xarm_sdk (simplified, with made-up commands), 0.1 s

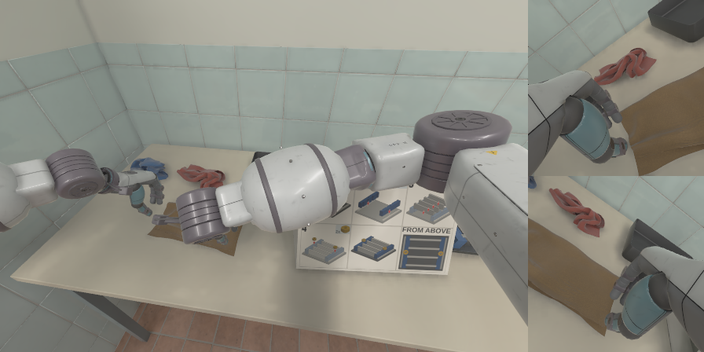R 553 150 77, 0 0 -100, 100 -9 0, 25, tips 21 35 153, 29 81 155, 6 81 155. L 626 411 85, 0 0 -100, -100 6 0, 28, tips 21 -34 153, 30 -82 155, 6 -82 154. Base. Head 6 40. Camera 211 8 589, 76 7 -64, 10 -100 0
right.set_servo_cartesian([553.2, 149.8, 76.6, 180.0, -0.2, 84.8])
right.set_gripper_position(179)
right.move_thumb(21.4, 35.2, 152.9)
right.move_index(29.4, 80.8, 154.5)
right.move_middle(5.9, 80.6, 154.5)
left.set_servo_cartesian([625.6, 411.0, 85.4, 179.9, -0.1, -93.4])
left.set_gripper_position(200)
left.move_thumb(21.4, -33.8, 153.2)
left.move_index(29.9, -82.1, 154.9)
left.move_middle(5.7, -82.2, 154.5)
base.move(0.0, 0.0, 0.0)
head.move(5.6, 40.1)

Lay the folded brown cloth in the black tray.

right.set_servo_cartesian([552.9, 150.3, 86.5, 180.1, -0.1, 84.8])
right.set_gripper_position(180)
right.move_thumb(21.5, 35.0, 153.0)
right.move_index(29.4, 81.2, 154.8)
right.move_middle(5.7, 81.1, 155.1)
left.set_servo_cartesian([625.4, 410.8, 94.6, 179.7, -0.2, -93.4])
left.set_gripper_position(199)
left.move_thumb(21.7, -33.0, 153.4)
left.move_index(29.9, -82.9, 155.2)
left.move_middle(5.7, -82.1, 154.5)
base.move(0.1, 0.0, 0.0)
